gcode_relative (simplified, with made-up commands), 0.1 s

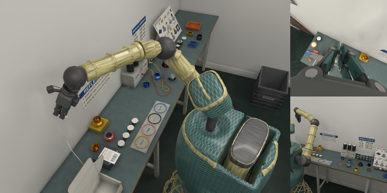R 590 420 556, 39 32 -86, 40 -90 -16, 11. Base. Camera -127 686 1322, 44 -53 -72, -79 -61 -5

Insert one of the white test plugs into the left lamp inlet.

G91 G1 X2.5 Y-8.9 Z21.9 A1.5 B1.0 C-2.9 S0.0
